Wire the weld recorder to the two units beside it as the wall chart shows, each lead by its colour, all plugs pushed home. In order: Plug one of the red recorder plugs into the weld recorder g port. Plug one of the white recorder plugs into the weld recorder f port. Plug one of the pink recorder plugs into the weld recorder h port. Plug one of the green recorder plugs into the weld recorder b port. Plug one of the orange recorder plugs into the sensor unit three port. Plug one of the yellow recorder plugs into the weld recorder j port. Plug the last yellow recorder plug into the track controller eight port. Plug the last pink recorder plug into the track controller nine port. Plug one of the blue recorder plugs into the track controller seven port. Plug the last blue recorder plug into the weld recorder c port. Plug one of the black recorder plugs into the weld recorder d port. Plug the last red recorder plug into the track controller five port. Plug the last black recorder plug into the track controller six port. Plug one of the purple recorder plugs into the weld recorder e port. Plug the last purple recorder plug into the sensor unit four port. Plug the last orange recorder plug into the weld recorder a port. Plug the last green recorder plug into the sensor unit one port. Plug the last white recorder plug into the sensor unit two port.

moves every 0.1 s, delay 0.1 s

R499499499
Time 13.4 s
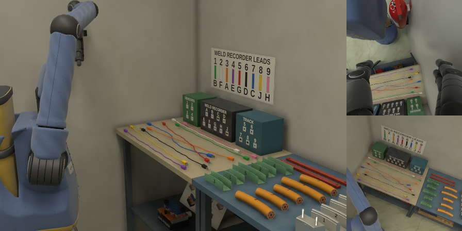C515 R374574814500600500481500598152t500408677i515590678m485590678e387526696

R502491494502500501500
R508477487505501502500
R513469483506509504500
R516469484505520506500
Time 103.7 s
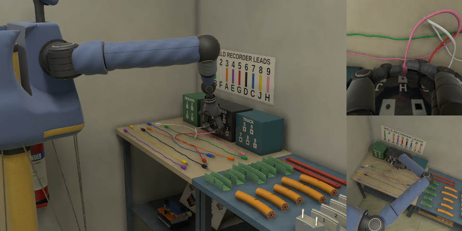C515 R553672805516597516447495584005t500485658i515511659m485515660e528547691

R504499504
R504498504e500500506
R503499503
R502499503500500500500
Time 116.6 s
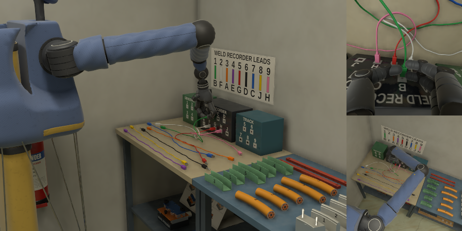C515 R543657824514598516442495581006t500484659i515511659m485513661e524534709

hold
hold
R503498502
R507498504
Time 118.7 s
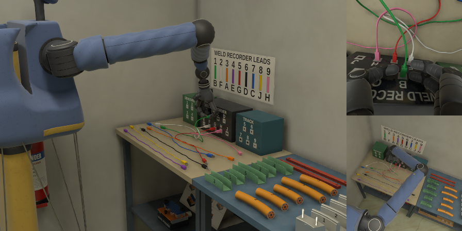C515 R544656825515598516442495581024t500476659i515522660m485523660e524533709

R471482483500501500500e501490485
R476481473499506500500e501487479
R485484461499512501500e502490471
R500491452499519501500
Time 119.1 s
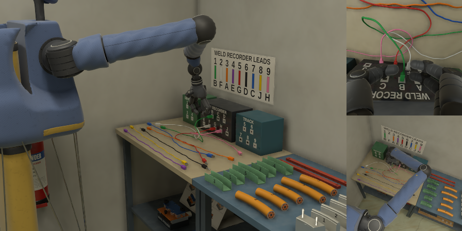C515 R534649817516597516445496583024t500476658i515522660m485522660e524528701

R512496446498525500500
R518499444497527500500e503504465
R519500444497528500500e501501468
R520500444498528500500e500501467
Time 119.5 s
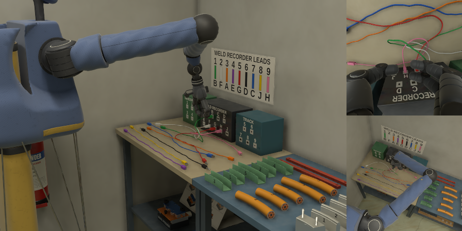C515 R538647795520598509474496597024t500476659i515522660m485522660e525527686

R520501443498528500500
R520502443498528501500
R519504444497527501500e497497473
R520505445497527500500e496491477
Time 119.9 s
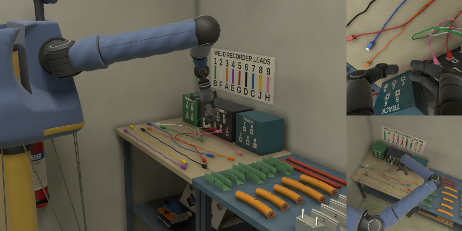C515 R546648771521598499514498599024t500476659i515522660m485522660e525528670

R520505445498528500500e496496475
R520506445498528501500e497506471
R519509445498527501500e497511471
R516514453498523501500e498513477
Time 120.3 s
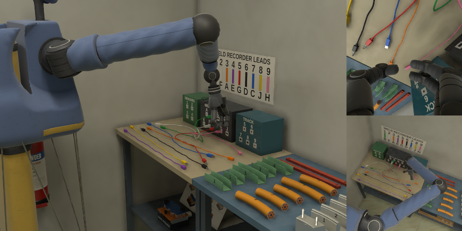C515 R555651747517598489552500585024t500476659i515522660m485522660e523526658

R513522463498518500500
R508531475499510500500
R504536485
R501534491
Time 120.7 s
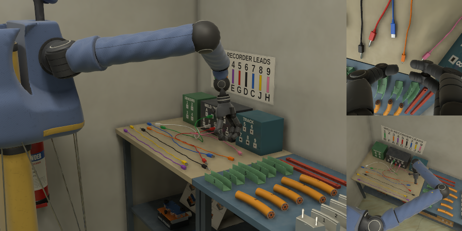C515 R561660731513598484572502569024t500476659i515522660m485522660e523533650

R500524496499500499500e503514505
R499512499e502506505
hold
hold
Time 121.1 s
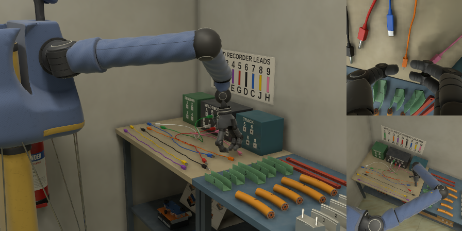C515 R562672728513598483573503569024t500476659i515522660m485522660e524538651

hold
hold
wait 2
R499498501
hold
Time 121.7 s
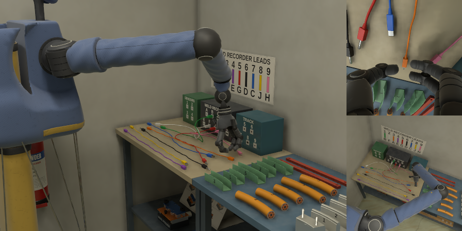C515 R562672728513598483573502569024t500476659i515522660m485522660e524538650

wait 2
R498506500501499500500
R498513501
R498516500
R499513501
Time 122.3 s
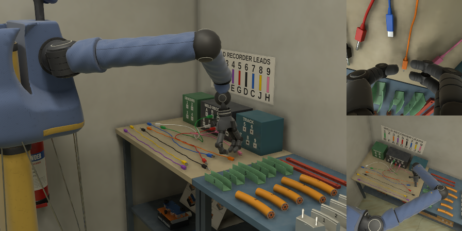C515 R562675728513598484572502569024t500476659i515522660m485522660e524540650

R499512500
R499510500
R498505500
hold
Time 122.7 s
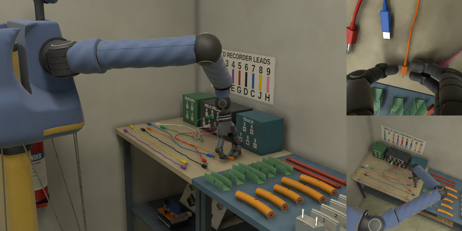C515 R562681728513598484572502569024t500476659i515522660m485522660e524543652

hold
R498499500500499500500t500505500i500496501m500496500
Rt500506500m500495500
Ri500496500m500495500
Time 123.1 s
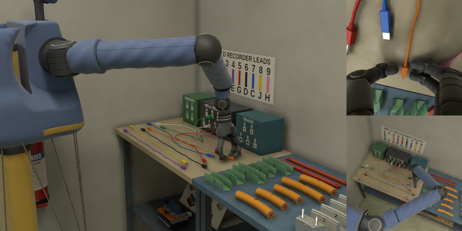C515 R562681728513598484572502570022t500477659i515521660m485522660e524544651

R499499500t500504500i500495500m500495500
Ri500495500m500495500
Rt500503500m500495500
Rt500498500i500496501m500501500
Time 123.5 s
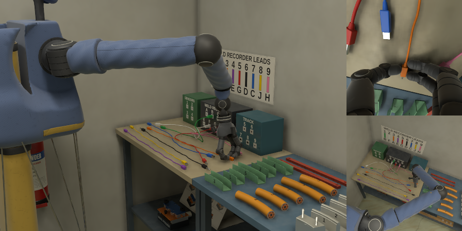C515 R562681728513598484571502570010t500483659i515515659m485516660e524544651

Rt500504497i500497499m500496498
Rt500512492i500491495m500490494
Rt500518489i500488492m500485492
Rt500516491i500488493
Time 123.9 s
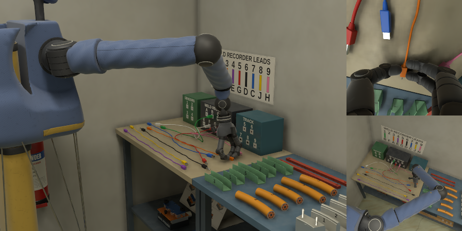C515 R562681728513598484571502570007t500484658i515513659m485514660e524544651

hold
hold
Rt500516490m500485493
R499493501i500488494
R499482501
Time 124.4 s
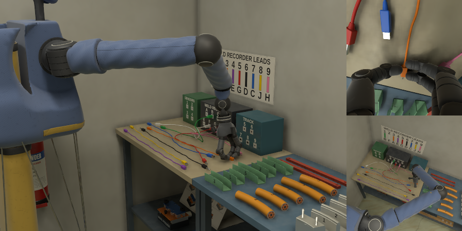C515 R562681728513598484571502570006t500485658i515512658m485514660e524544651

R496470506500499500500
R492460515500495499500e499482504
R486455528500491499500e500478512
R481454539500488500500e501477519
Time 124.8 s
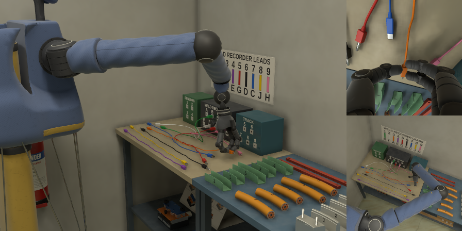C515 R561671731514598485569501572006t500485658i515511659m485514660e524538650

R478456546500486500500e501477525
R477460549500485500500e502480530
R474466551500485500500e502483534
R472473555501484500500e501482539
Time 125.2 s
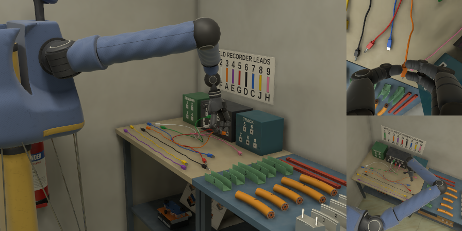C515 R553653749517598489554500584006t500485658i515511659m485514660e524528660

R470482558501484500500e498474549
R469488560501484500500e497477553
R469494560501484500500e498490550
R469500559501484500500e499502547
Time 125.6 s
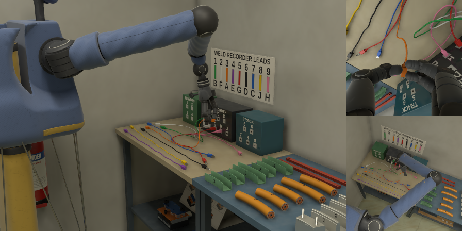C515 R542645773520598493534500594006t500485658i515511659m485514660e523518680

R469503558501485500500e497502550
R469504559501485500500e496504550
R469503559502485500500e494505548
R468502559502485500500e492506548
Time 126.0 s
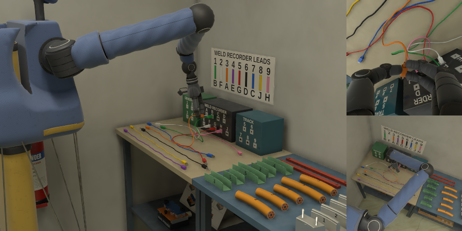C515 R529647797521598498512499599006t500485658i515511659m485514660e522517701

R468502559502485500500e490507549
R469503559502485500500e489508548
R469504560502485500500e487509549
R470505559502485499500e486512547
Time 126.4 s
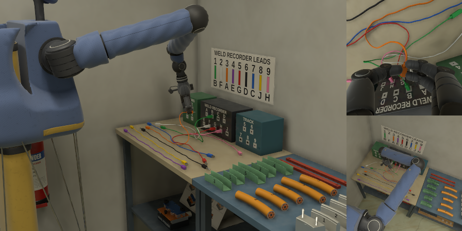C515 R517648822520598504490498600006t500485658i515511659m485514660e517519722

R472510558502485499500e487522545
R474515557501485500500e486525544
R476521558501484500500e483526546
R478526557502484500500e481525544
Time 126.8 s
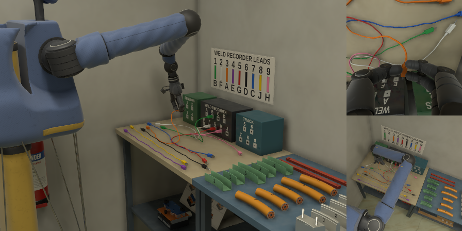C515 R505653847519598509469497595006t500485658i515511659m485514660e511525743

R482528553502485500500e481526540
R489526548502487500500e481526537
R501522538502491500500e485521527
R512519529502495499500e488520521
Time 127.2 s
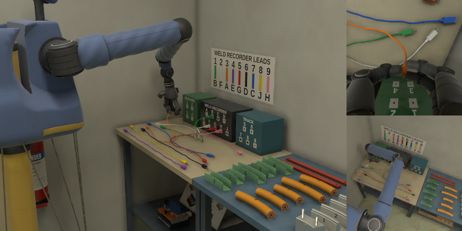C515 R498664870515598513450496586006t500485658i515511659m485514660e502535761

R519515519
R520511513
R517506507
R507502503
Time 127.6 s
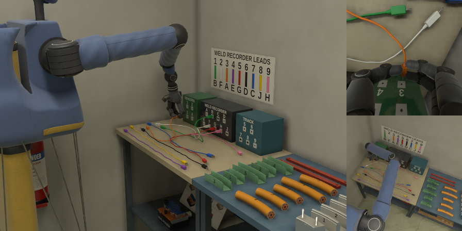C515 R505671880515598515446496584006t500485658i515511659m485514660e498541768

hold
R499498500
hold
hold
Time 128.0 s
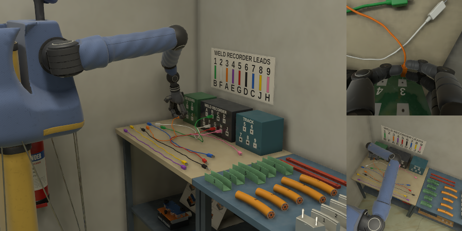C515 R507672881515598515446495584006t500485658i515511659m485514660e498542768

hold
R499500499
hold
hold
hold
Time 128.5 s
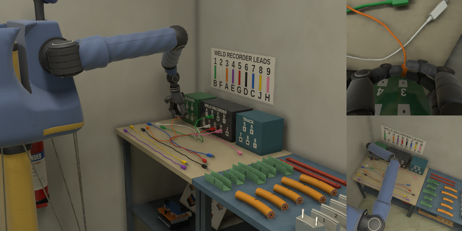C515 R507672880515598516446495584006t500485658i515511659m485514660e498542768

R502498504
R505498507
R507499507
R506499506500501500500
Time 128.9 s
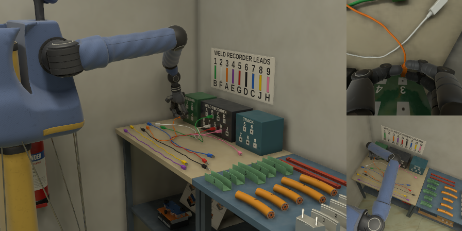C515 R509672882515598515446495584006t500485658i515511659m485514660e498543769

R507498505
R505498504500500500500
R503499502
R501498501
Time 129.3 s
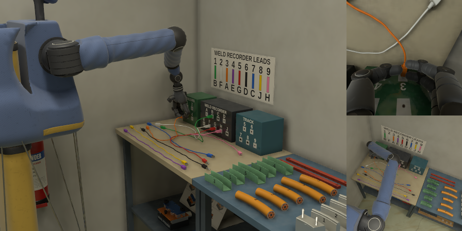C515 R511672884515598515446495584006t500485658i515511659m485514660e497544770

hold
hold
hold
R503499503
R507499504
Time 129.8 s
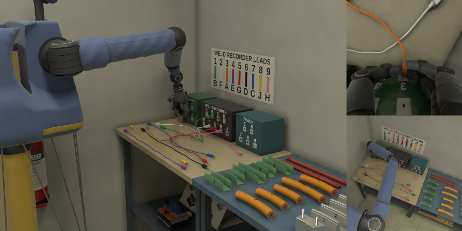C515 R512672884515598515446495584006t500485658i515511659m485514660e497544770

R508499505
R509498506
hold
hold
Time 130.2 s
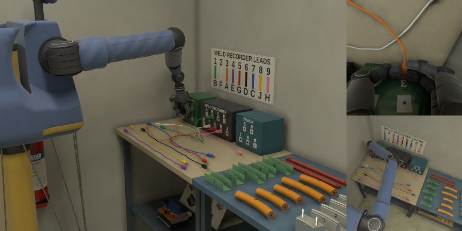C515 R514672885515598515446495584006t500484658i515511659m485514660e496545771

R503499502
R502498502
hold
hold
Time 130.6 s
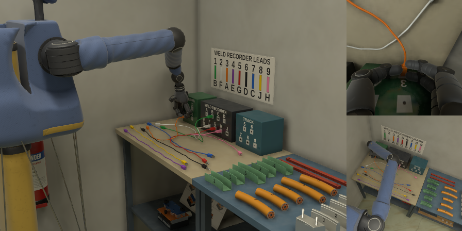C515 R514672885515598515446495584006t500484658i515511659m485514660e496545771

R500498501t500515491i500490494m500487493
R499498500t500506496i500498498m500495497
Rt500496499i500507500m500505499
R498499500t500492500i500511501m500508500
Rt500491501i500511502m500509501
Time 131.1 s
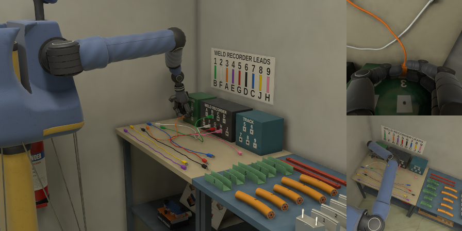C515 R514672885515598515446495584008t500484658i515513659m485515660e496545771

R496498499t500494501i500506501m500508501
R490493495t500498501m500506501
R482487491m500502500
R478476488t500501500m500499500
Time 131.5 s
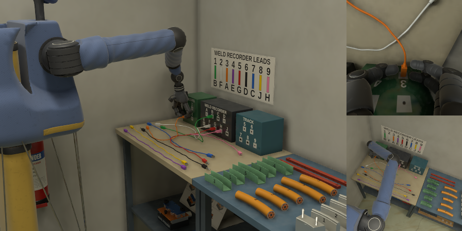C515 R512671884515598515446495584025t500475659i515522660m485524660e497544770

R476466486m500498500
R475455481m500498500e506467485
R476449473499502501500
R484459457499509501500m500499500
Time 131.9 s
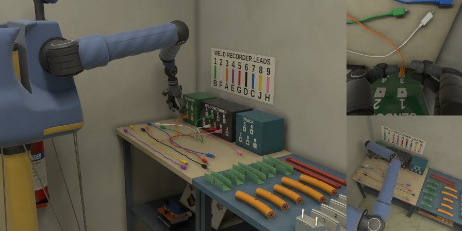C515 R503659878516597516446495584024t500476659i515522660m485523660e500534764

R493477442498517500500
R500491433498521500500e522492460
R503497432498522501500e521495459
R503499432498521501500e520497458
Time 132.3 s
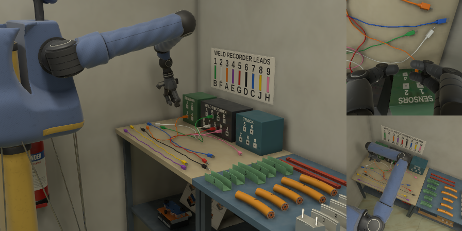C515 R499647856519597512464495593024t500476659i515522660m485522660e508524748

R502499432497521501500e518499459
R503499432497520500500e516498459
R503501431497521500500e510484462
R503502431497521501500e509483460
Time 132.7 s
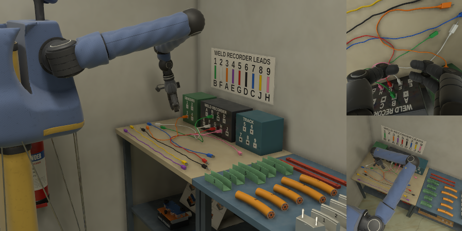C515 R501647828521598505493496600024t500476659i515522660m485522660e516522729

R503502432498521501500e510492458
R503506431498521501500e512503454
R504508430497521501500e512506453
R504510432497520501500e511509452
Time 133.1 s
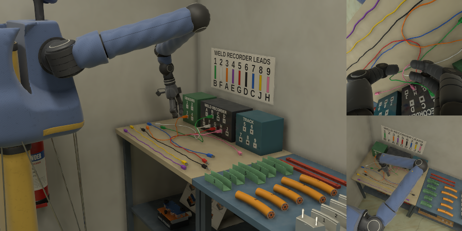C515 R503649799521598498523497597024t500476659i515522660m485522660e520517710

R504511433498521501500e509510450
R503513432498521501500e507512449
R503512433498520501500e505511447
R503513433498520501500
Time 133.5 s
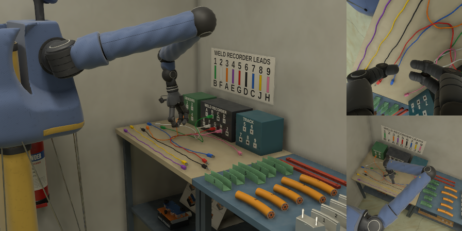C515 R505654770518598491550499587024t500476659i515522660m485522660e524521689

R503514433498521501500
R504514433498521500500e499516439
R504514435498520500500e495513441
R503516441498518501500e493515445
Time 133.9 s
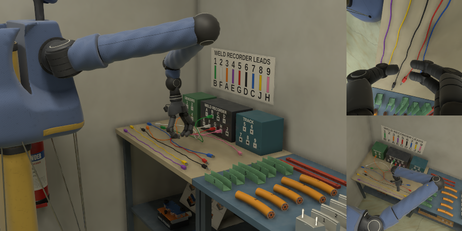C515 R507660742514598485573500568024t500476659i515522660m485522660e524526664

R502520448499515501500e492519450
R501522465499509500500
R500520482
R499512493
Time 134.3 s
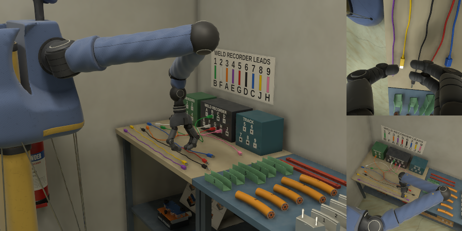C515 R508668721509598482586502551024t500476659i515522660m485522660e521533645

hold
hold
hold
hold
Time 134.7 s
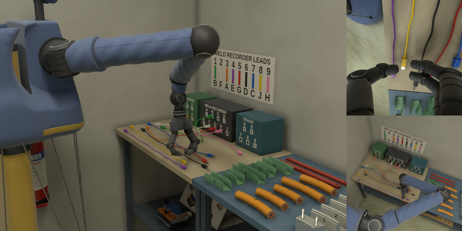C515 R508672719509598481586502551024t500476659i515522660m485522660e522535644

hold
hold
R499498502
hold
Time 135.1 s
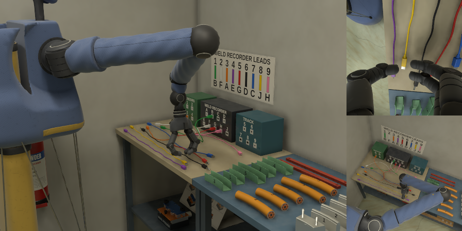C515 R508672718509598481586502551024t500476659i515522660m485522660e521535644

hold
hold
R498506501
R497514501
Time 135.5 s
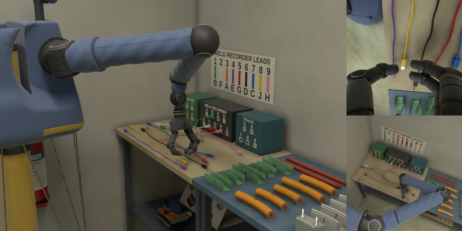C515 R508672719509598481586502551024t500476659i515522660m485522660e522535644

R497517501
R497514501
R497512501
R498510500
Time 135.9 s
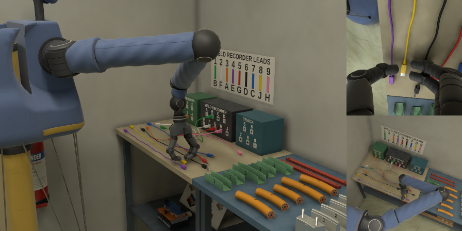C515 R507679719509598481586502551024t500476659i515522660m485522660e523539647

R499506500
hold
hold
Rt500504500i500497501m500496500
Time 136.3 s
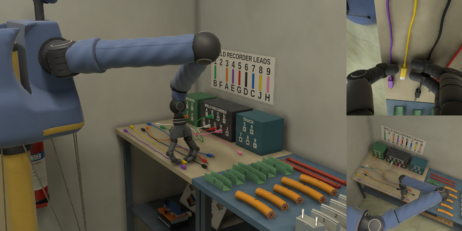C515 R507681719509598481586502551023t500476659i515522659m485522660e523541647

Rt500505500i500496501m500495500
Ri500496501m500495500
Rt500503500i500495500m500495500
Rt500503500i500495500m500495500
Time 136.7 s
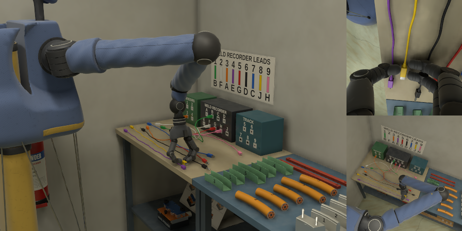C515 R507681719509598481586502551014t500481659i515518660m485517660e523541647

Rt500503500i500495500m500495500
Rt500499500i500496501m500499500
Ri500495501m500501500
Rt500506496i500496498m500494497
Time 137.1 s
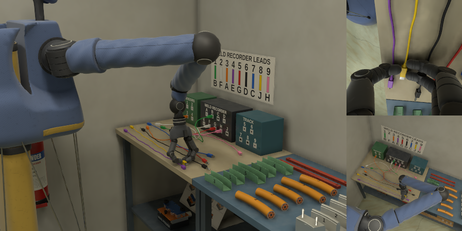C515 R507681719509598481586502551010t500482659i515513660m485514661e523541647

Rt500513493i500492495m500489495
Rt500518489i500488492m500484492
Rt500517490
hold
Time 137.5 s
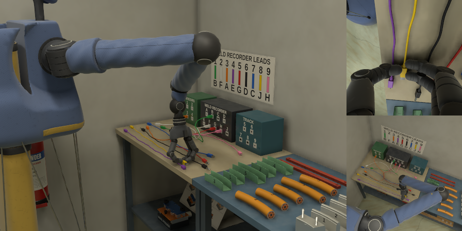C515 R507681719509598481586502551006t500484658i515511659m485513660e523541647

Rt500517490
hold
Rm500484492
R499498501
R499489501
R499478501
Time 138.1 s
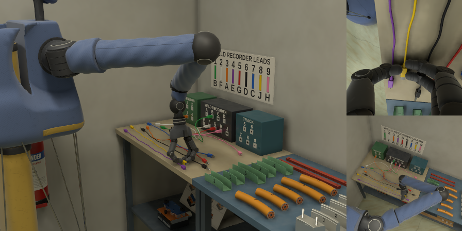C515 R507681719509598481586502551005t500484658i515511659m485513660e523541647

R501466504500496500500
R503457510500490500500e495476495
R507451517500482499500e495470499
R511449523501476499500e494469501
